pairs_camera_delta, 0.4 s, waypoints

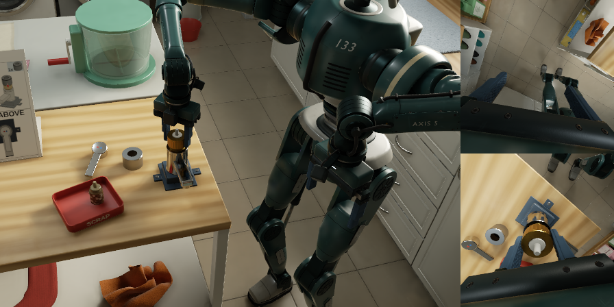R -140 -39 1376, -6 75 66, 92 31 -26, 50. L 200 96 1026, -7 75 66, -56 -57 59, 110. Base. Camera 1023, 7 -75 -66

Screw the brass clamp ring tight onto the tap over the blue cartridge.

R: position x=+0 y=+3 z=+3 rotation rx=-1.0 ry=+11.3 rz=+10.0 grip=-13
